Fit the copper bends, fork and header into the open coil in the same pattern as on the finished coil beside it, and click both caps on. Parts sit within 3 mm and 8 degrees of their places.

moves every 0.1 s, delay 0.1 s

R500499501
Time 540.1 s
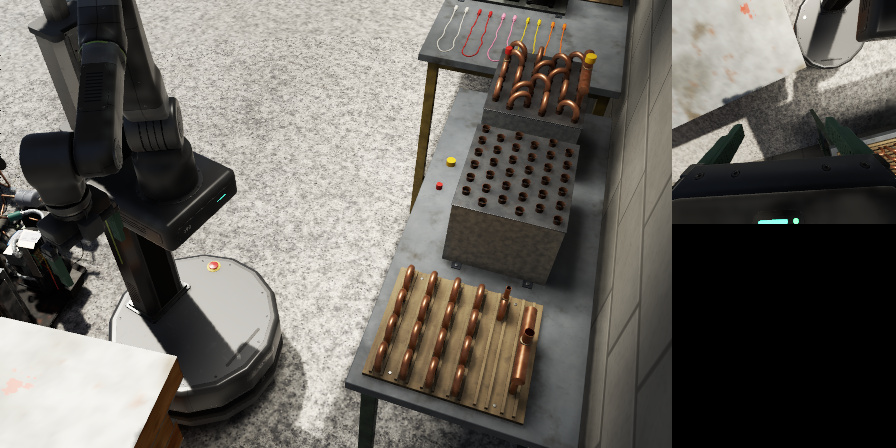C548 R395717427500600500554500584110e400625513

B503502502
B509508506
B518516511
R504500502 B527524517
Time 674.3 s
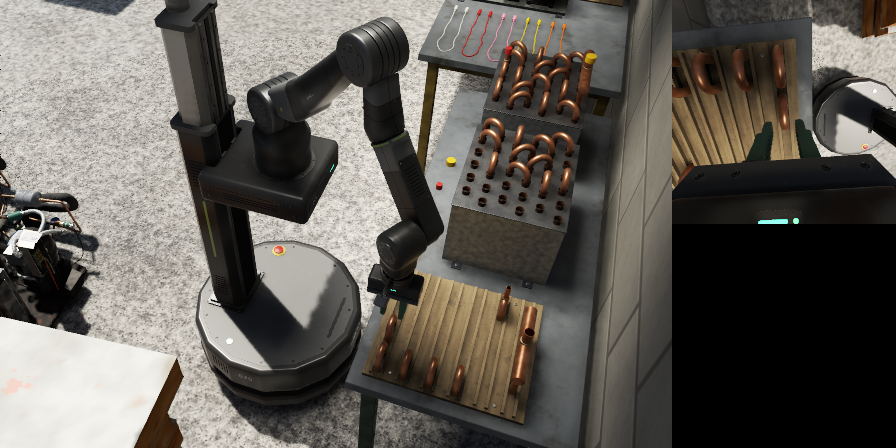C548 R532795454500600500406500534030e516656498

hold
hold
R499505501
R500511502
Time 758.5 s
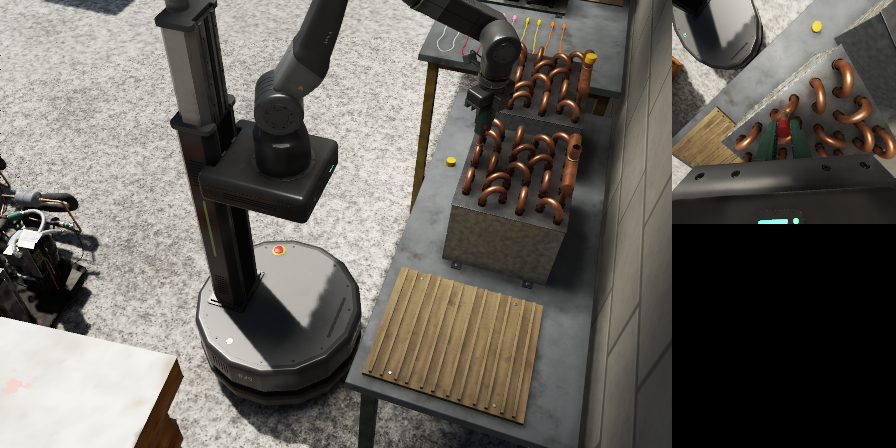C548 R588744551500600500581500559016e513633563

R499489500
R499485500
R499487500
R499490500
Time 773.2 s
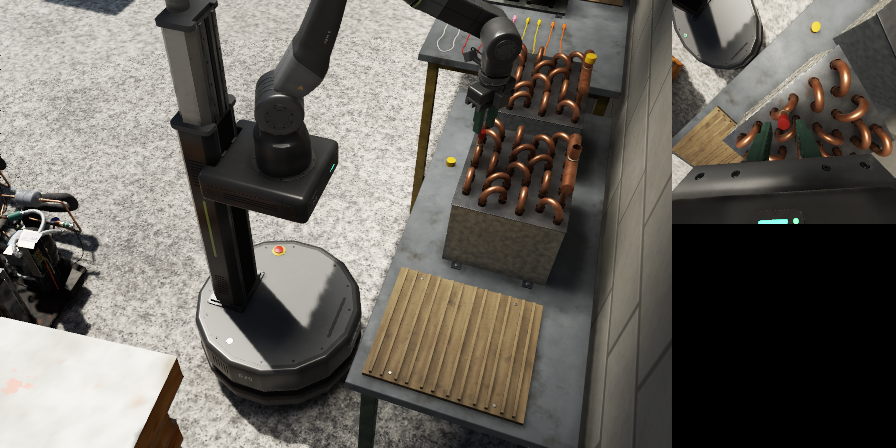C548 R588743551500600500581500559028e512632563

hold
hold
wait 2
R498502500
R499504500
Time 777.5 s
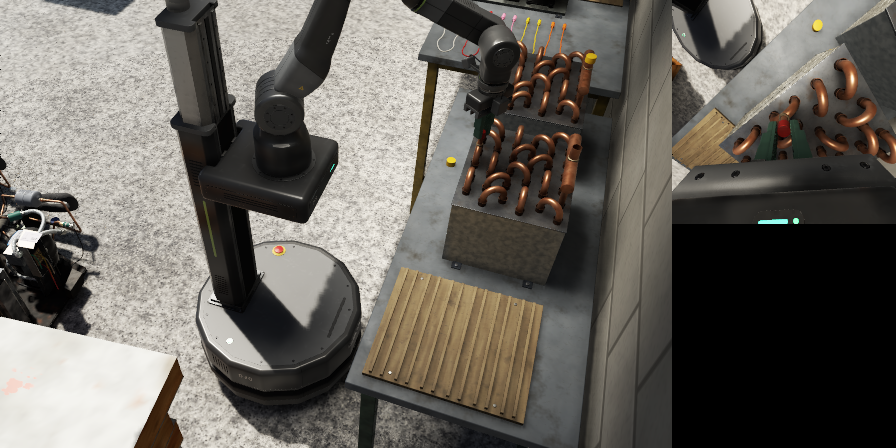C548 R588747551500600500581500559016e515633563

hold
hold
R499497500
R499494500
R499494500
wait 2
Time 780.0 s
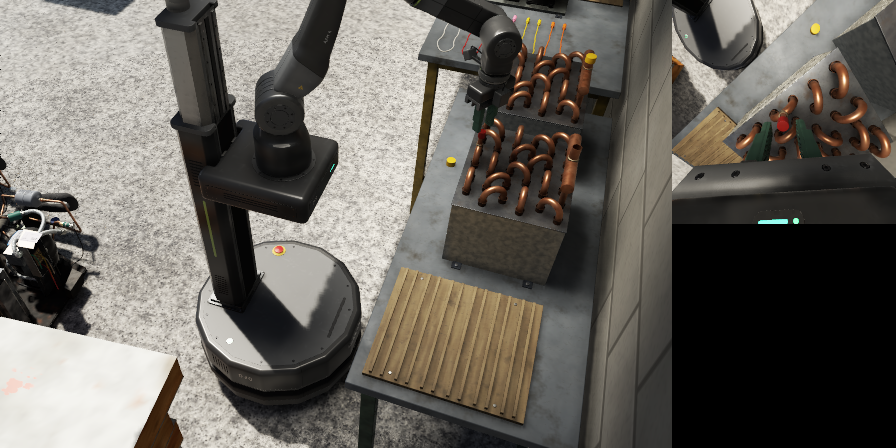C548 R588741554500600500581500559031e511631564

R497513542499492499500
R497521545499487498514
R497527544499486497500
R497531541499485497507
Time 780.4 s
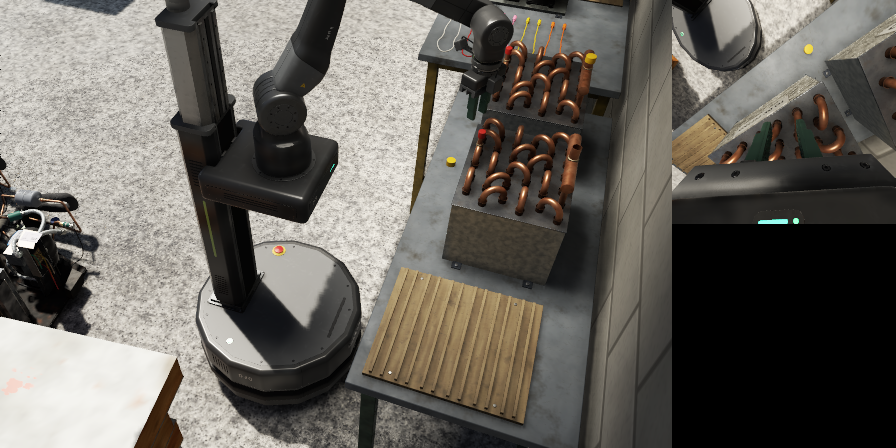C548 R587748573502600498572500569046e513633573

R497534539498485497500
R498536537498485497500
R497539533499485498500
R498541530499485498500
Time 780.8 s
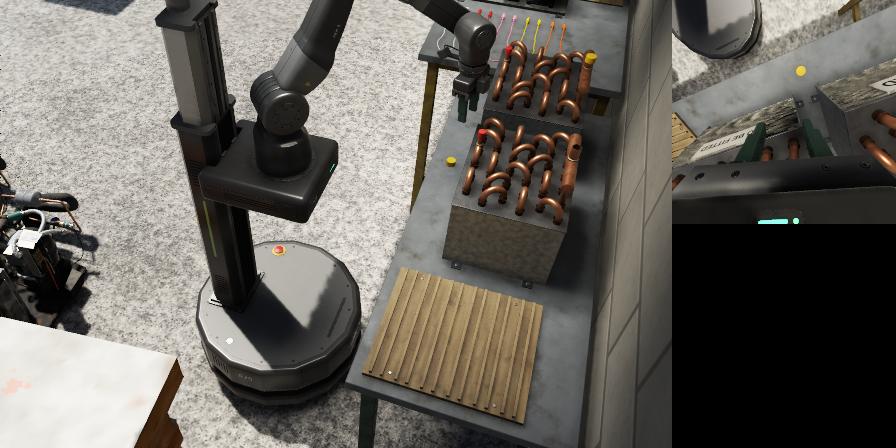C548 R586764590507600496554500584049e520639584

R498544526499485497500
R498546522499486497500
R498547515499491498500
R499546510
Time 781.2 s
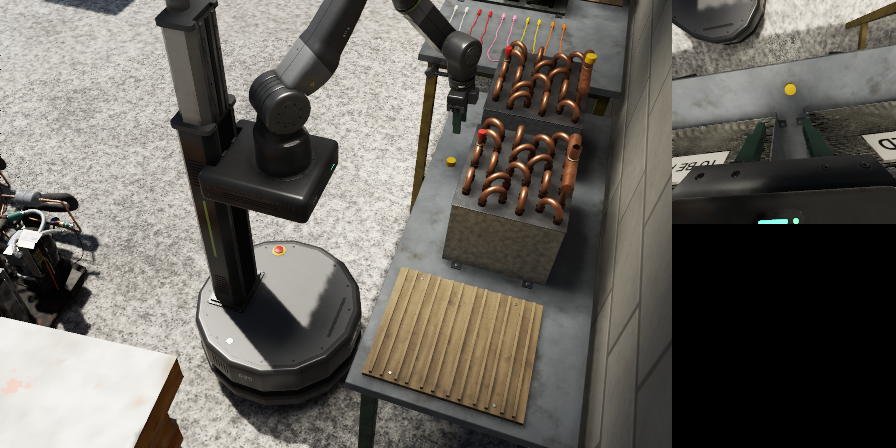C548 R585784601511599495535501594049e530651595

R499538505
R499528502501500500500
R499517500
R499510499
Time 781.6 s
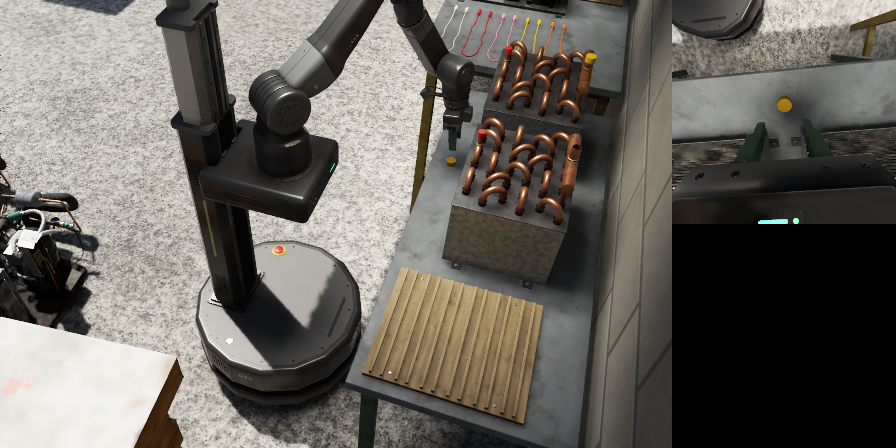C548 R585800603511599496534501594049e538660600

R499504499
hold
R499499500
hold
R499500500
R499505499
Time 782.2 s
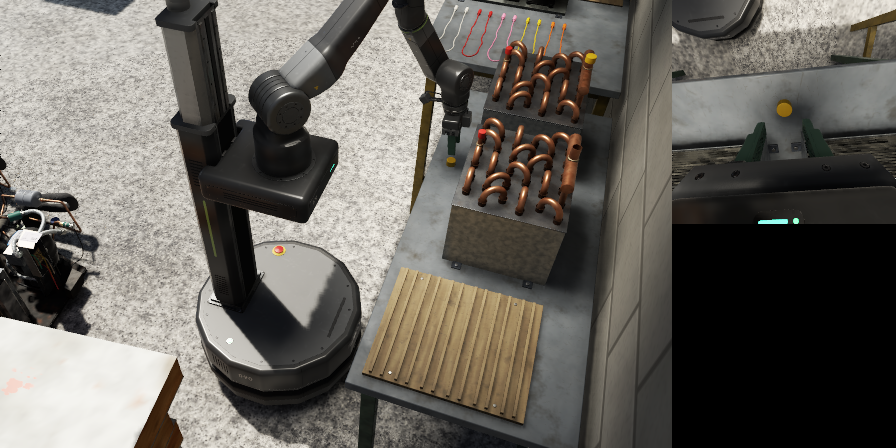C548 R585802603511599496534500594049e538661601

R499512500
R500519500
R499524500
R499523500
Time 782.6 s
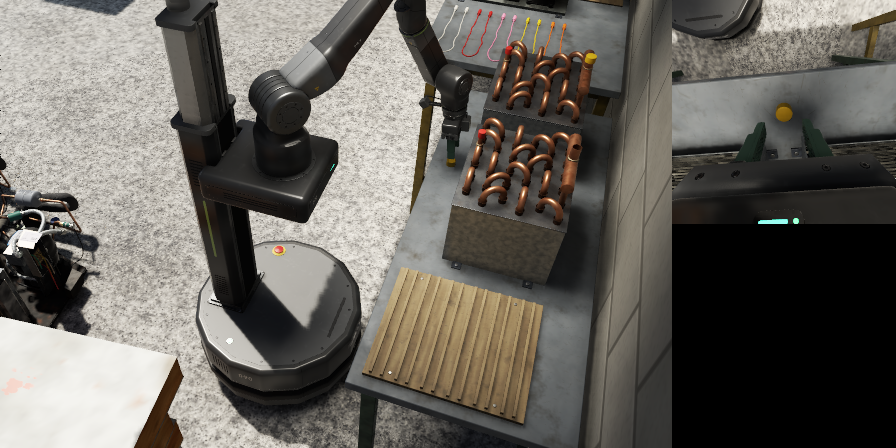C548 R585808603511599496534500594049e543667603

R499519500
R499513500
R499507499
hold
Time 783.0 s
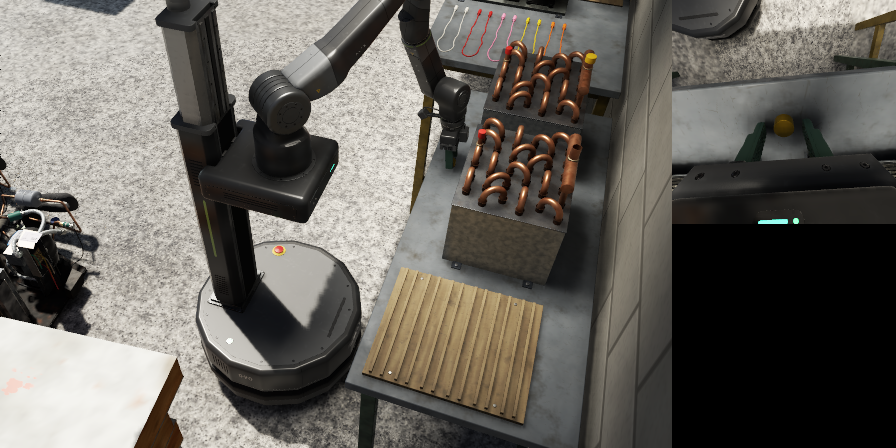C548 R585816604511599496534500594049e546672605

R499500500
R499499500500500499460
R499499500500500500460
R499499500500500500460
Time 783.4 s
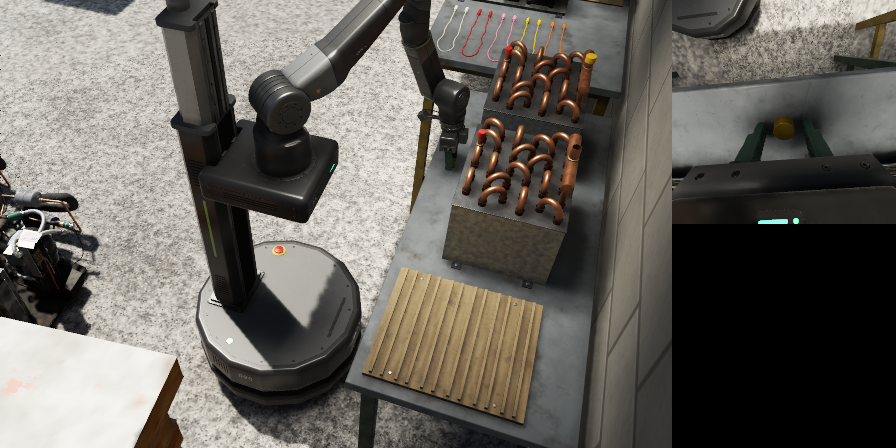C548 R585817604511599496534500594048e546672605

R499499499500500500461
hold
hold
hold
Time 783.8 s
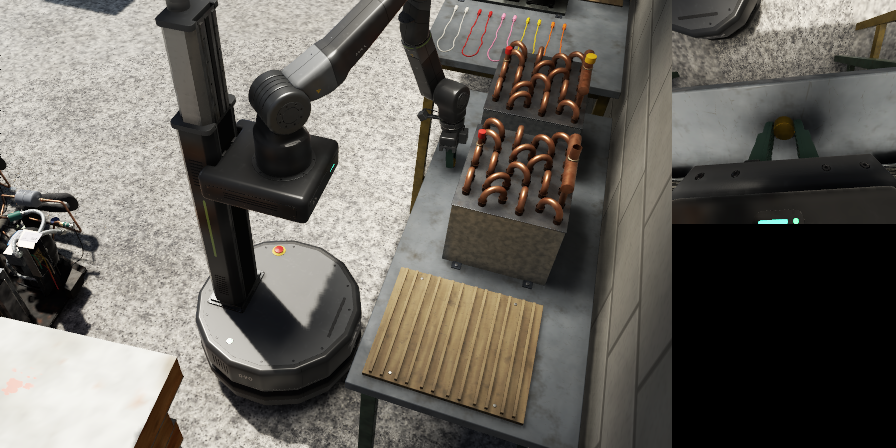C548 R585816603511599496534500594026e546672605

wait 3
R499494500
R498487500
R496477500
R495469500
R496458499
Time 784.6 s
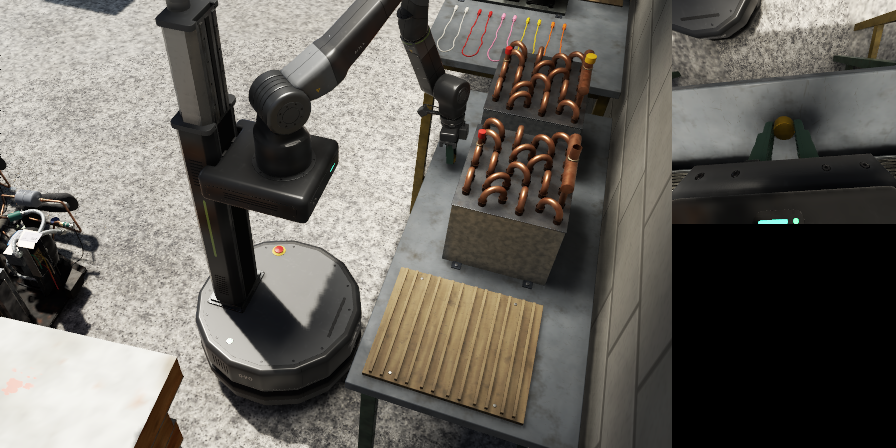C548 R584809604511599496534500594026e541665603

R497451497
R498447495500500500500
R501447492
R504448489500499500500
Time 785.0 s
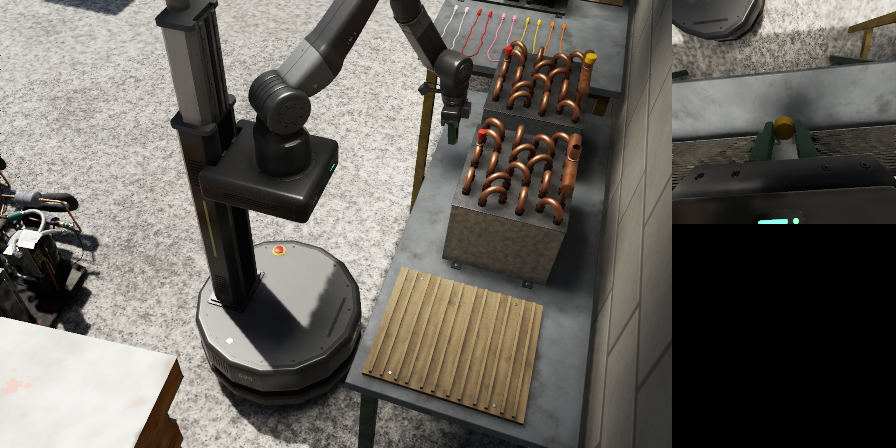C548 R584788602511599496534500594026e529649595

R506449486500497500500
R508451483500496500500
R510452480500496500500
R513454477499496500500
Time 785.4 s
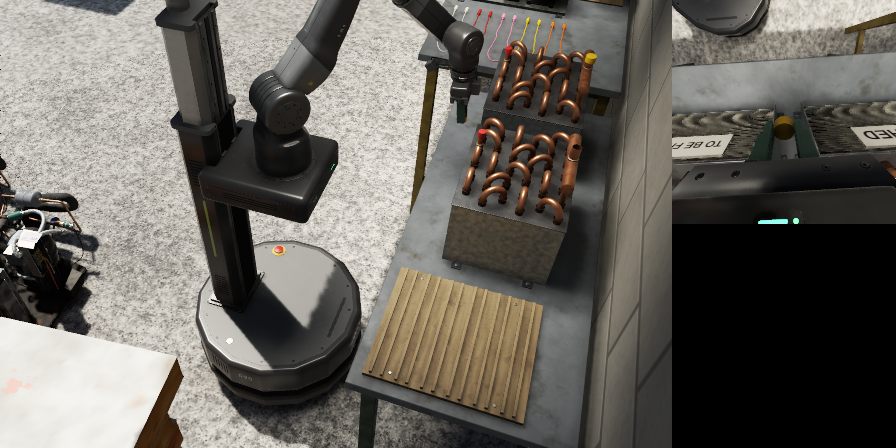C548 R587766596512599497529500596026e518638584

R515456474499495500500
R518460472500495500500
R520462469500495500500
R522465466500495500500
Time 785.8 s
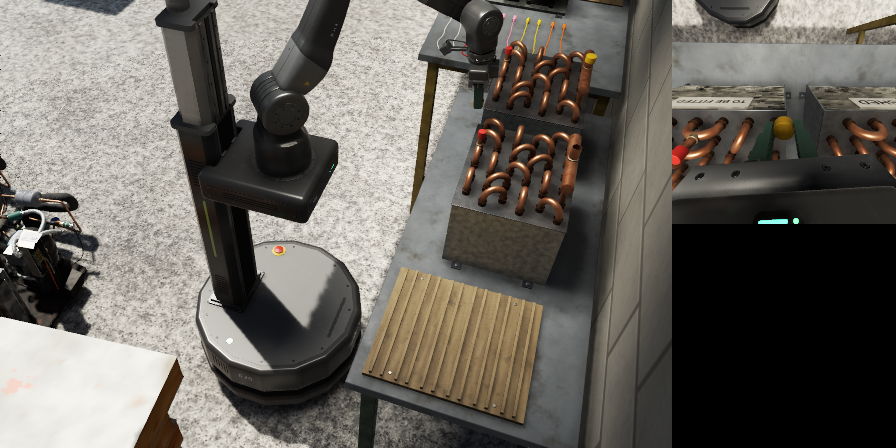C548 R595747584512599498522500597026e514634576

R523468464500496500500
R524471463500496500500
R525474462499495500500
R527478461499495500500
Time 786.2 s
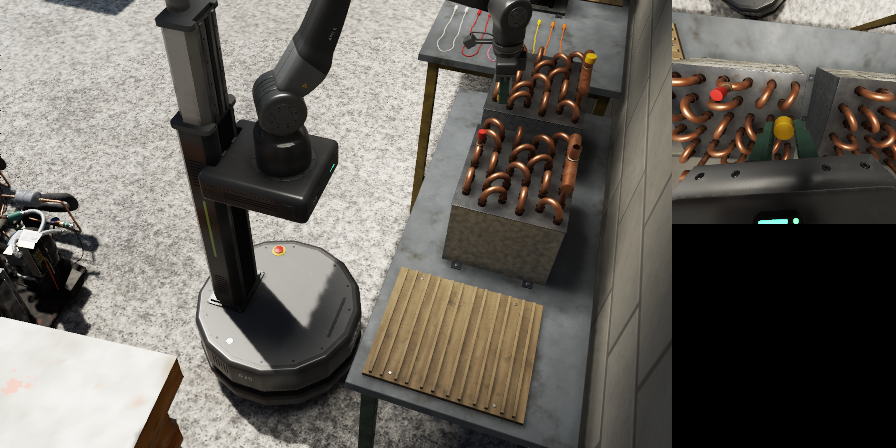C548 R604735571511599499516499599026e515634570

R528481460500496500500
R529483459500497499500
R529486459
R529490458
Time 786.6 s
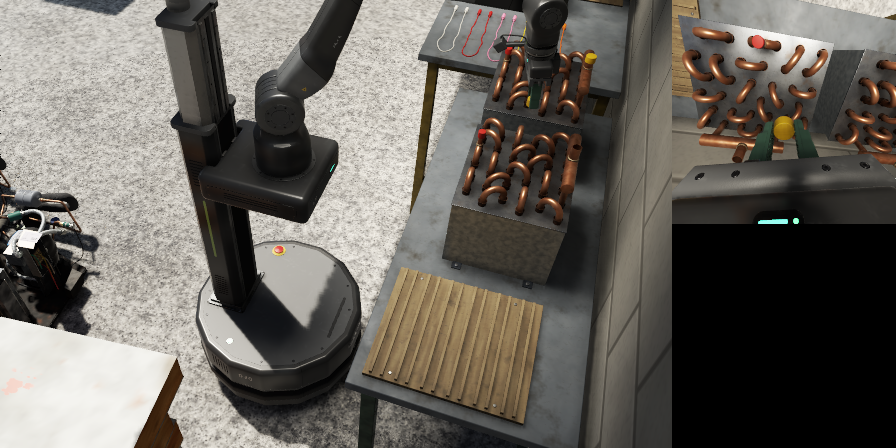C548 R619725551512599499510500600026e526640562

R529493458
R529498459
R527503462
R519509473
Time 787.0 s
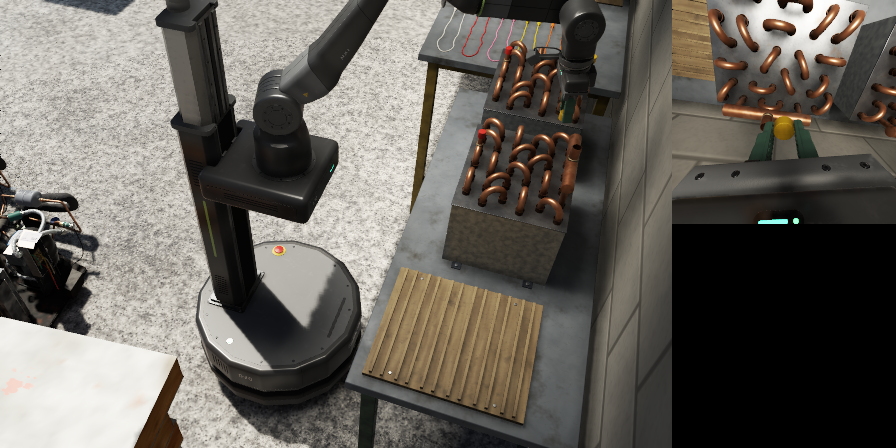C548 R633724533512599499510500600026e539650554

R510512484
R504511493
R500509498
R499505500
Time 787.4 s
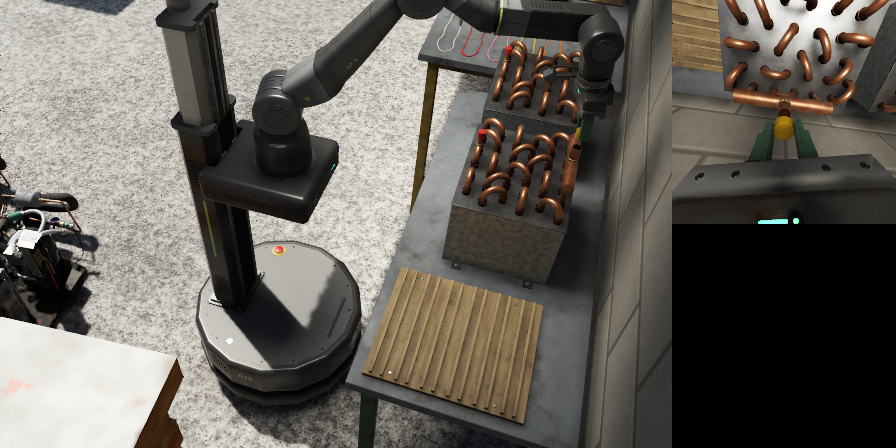C548 R637728527512599499510500600026e542653552

hold
hold
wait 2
R499506501
R499512501
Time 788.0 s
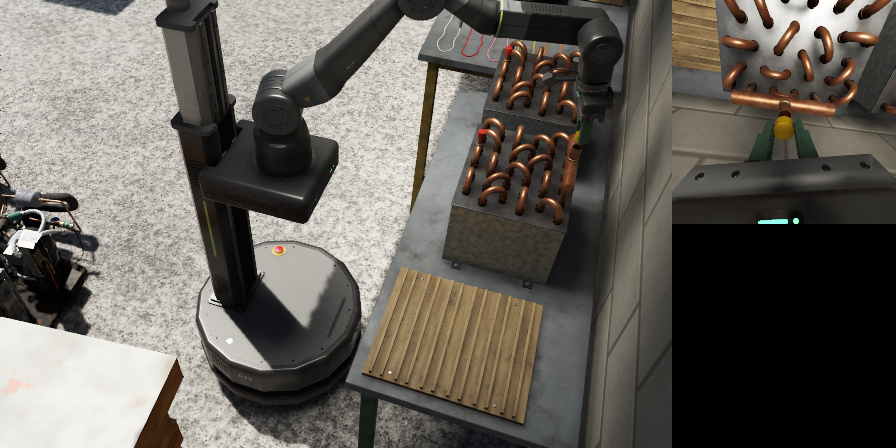C548 R638730527512599499510500600026e543654552

R499512501
R498509500
R498508500
R499507500
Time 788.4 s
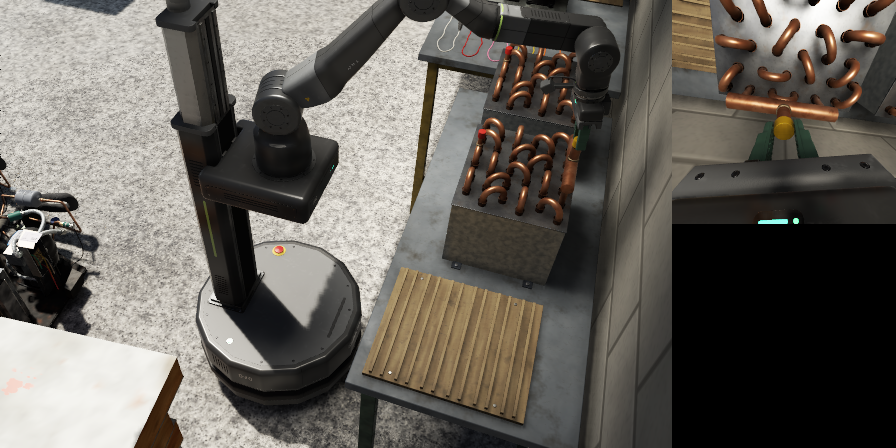C548 R637735527512599499510500600026e544655552

R499504500
hold
hold
hold
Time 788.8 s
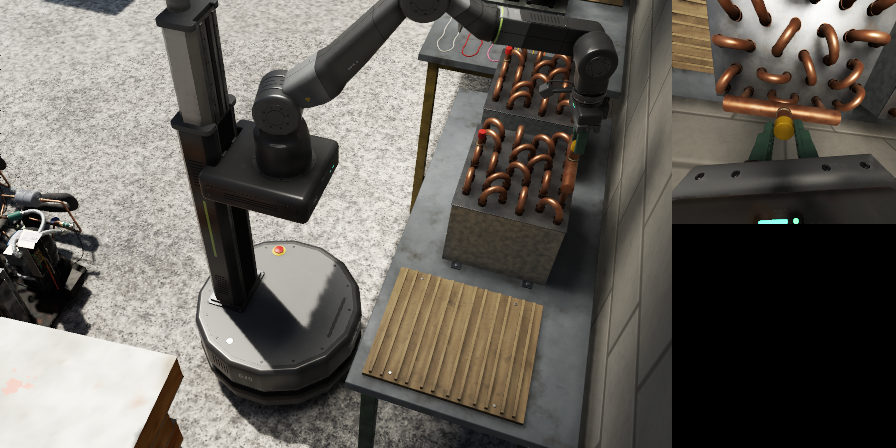C548 R637737527512599499510500600026e544655552

R499503500
R499507500
R499509500
R499507500
R499509500
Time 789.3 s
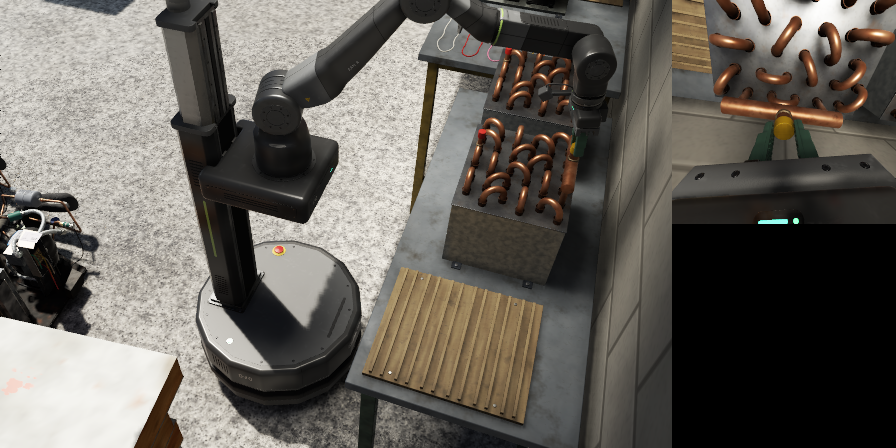C548 R637739527512599499510500600026e544655552

R500512500
hold
hold
R499509500
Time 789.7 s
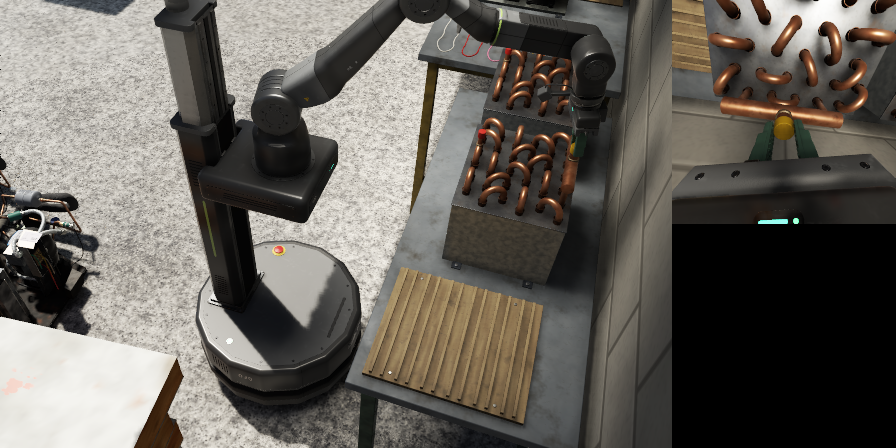C548 R638739527513599499510500600026e545656552

R499506500
R499502500
R499499500
R498496500
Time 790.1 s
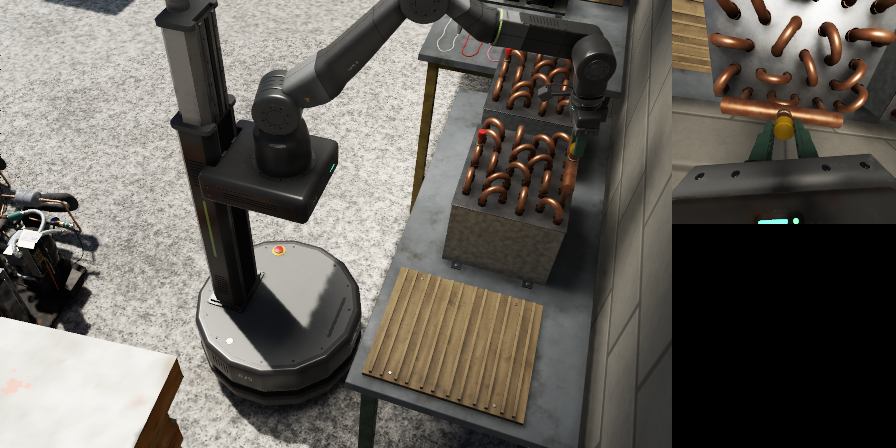C548 R638739527512599499510500600026e544656552

R498493500
R498493500
hold
hold
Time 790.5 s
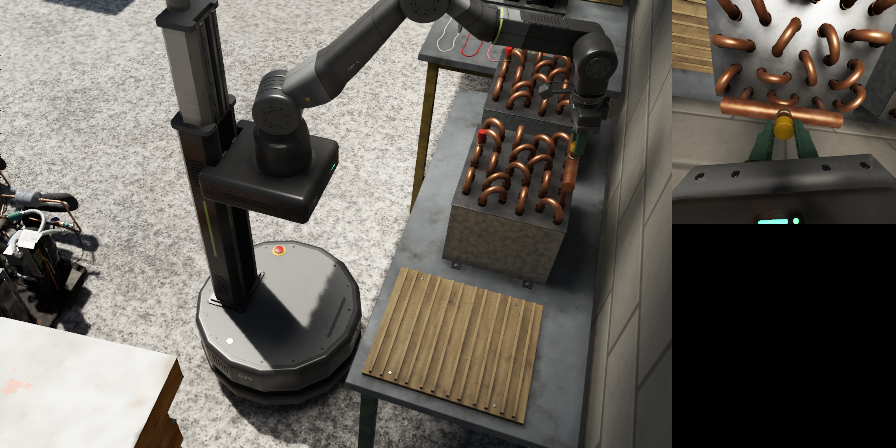C548 R637737527512599499510500600026e544655552

R499500500
R499502500
R499503500
R499503500500500500515
hold
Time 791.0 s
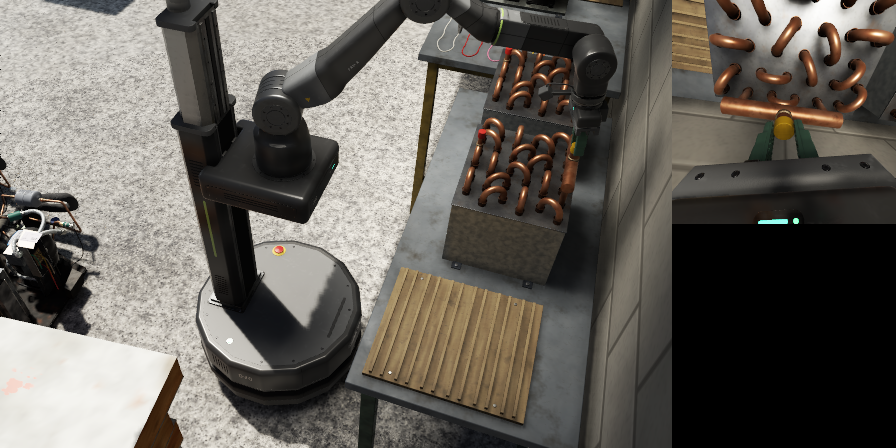C548 R638739527512599499510500600026e544656552

hold
hold
hold
hold
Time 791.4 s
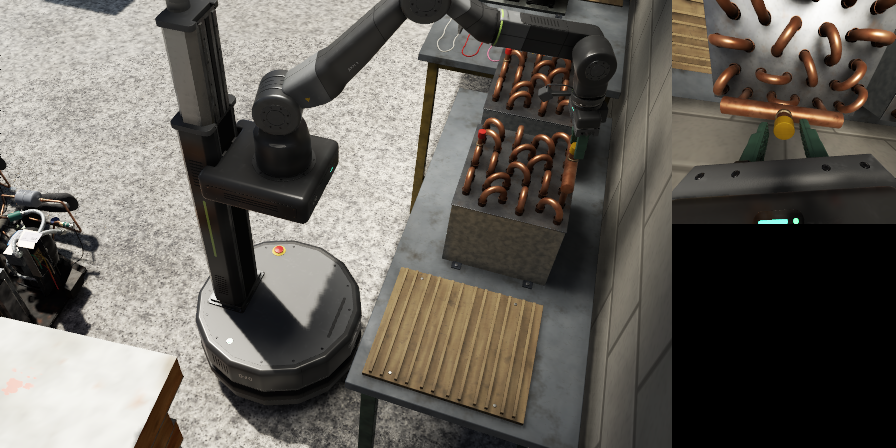C548 R638739527512599499510500600041e545656552

hold
hold
R498494500
R498488500
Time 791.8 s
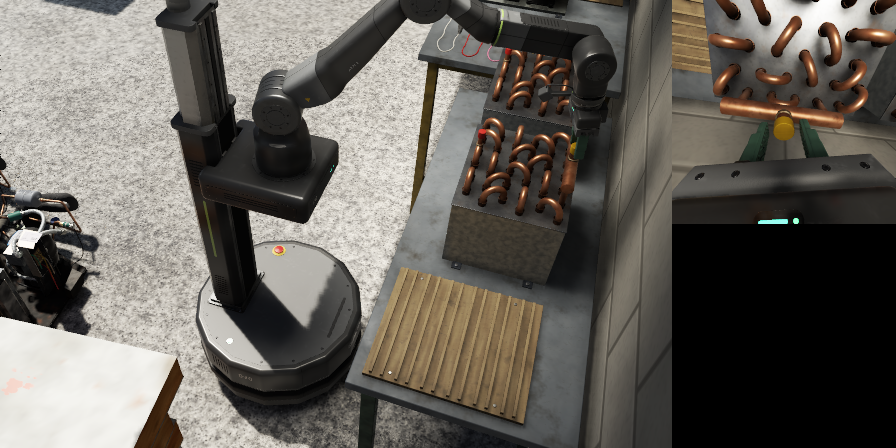C548 R638738527512599499510500600041e544655552

R499480500
R499475500
R495468501
R490464503
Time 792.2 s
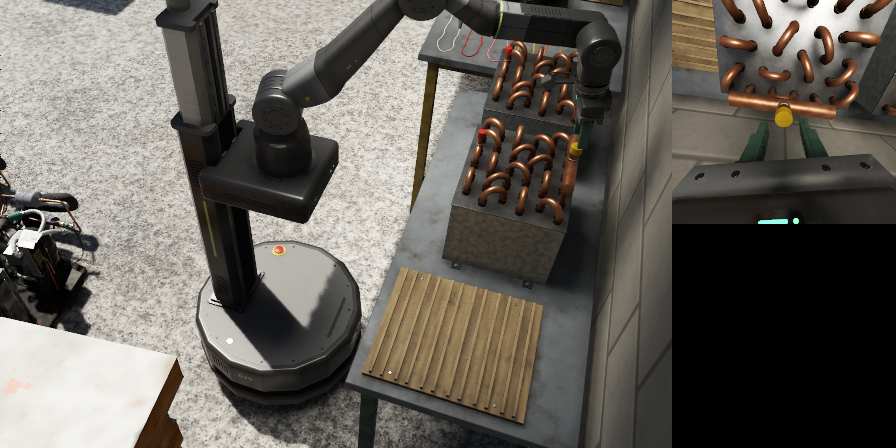C548 R637728527512599499510500600041e542653553

R482465506
R474470509
R464478513
R459485515
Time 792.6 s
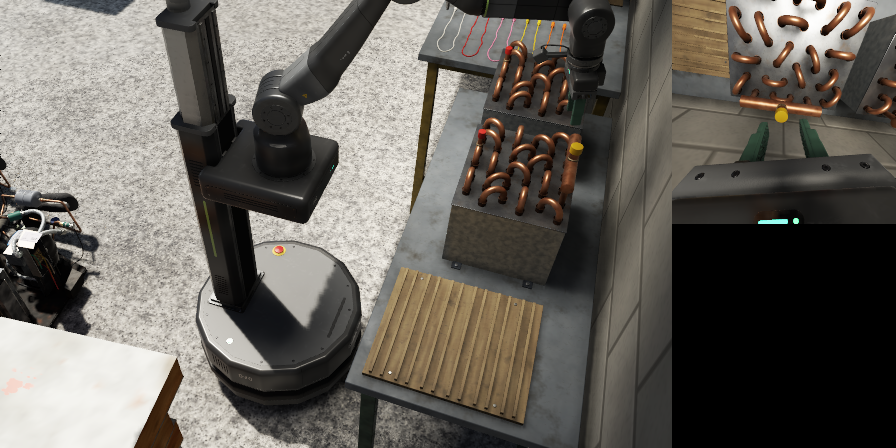C548 R626715531512599499510500600041e530643555

R460489514
R464492512
R473495509
R483497506
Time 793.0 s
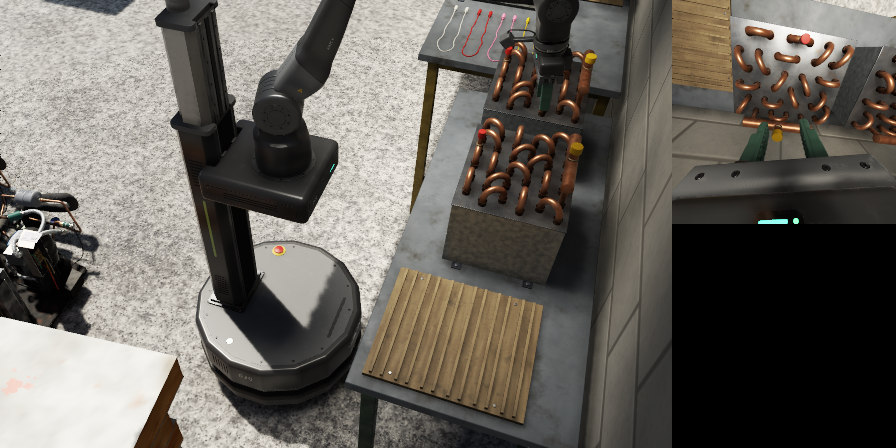C548 R612712536512599499510500600041e518635557

R492499503
hold
hold
hold
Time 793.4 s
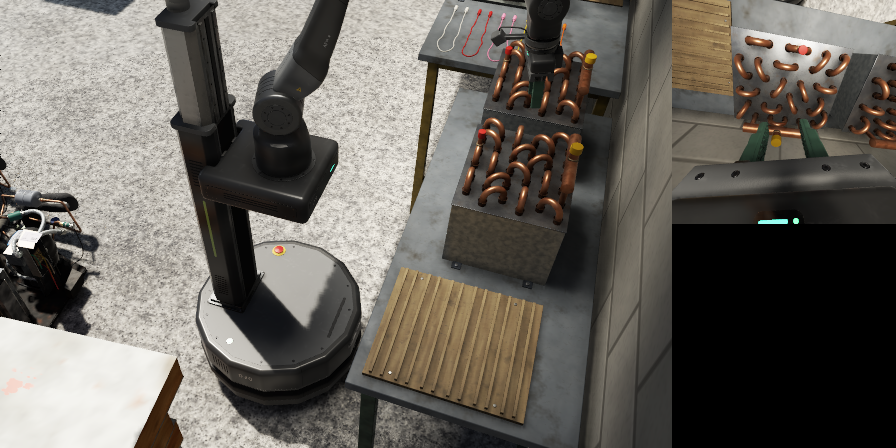C548 R609711537512599499510500600041e514633558

hold
hold
hold
hold
